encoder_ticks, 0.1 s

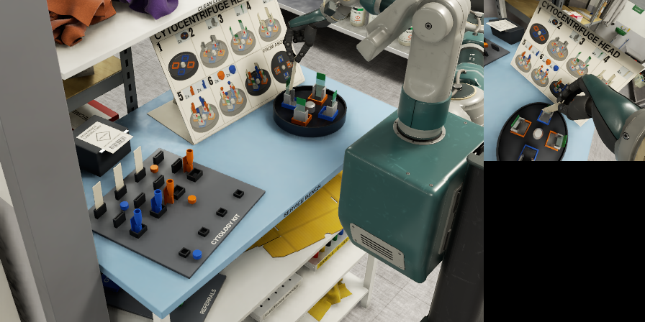R joints 78 70 -77 71 111 -54 -18, 614 -407 162, 0 26 -97, 97 25 6, 0, tips 15 41 124, 24 53 125, 6 55 125, -10 42 57, -22 41 52. Torso joints 691. Base. Camera -343 834 1113, 52 -56 -64, -74 -68 0
2933,2839,1169,2854,3307,1433,1848,0,15,41,124,24,53,125,6,55,125,-10,42,57,-22,41,52,691,0,0,2048

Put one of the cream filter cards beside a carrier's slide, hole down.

2930,2838,1168,2855,3305,1437,1848,0,16,47,122,23,49,124,6,52,124,-10,43,57,-21,41,52,691,0,0,2048
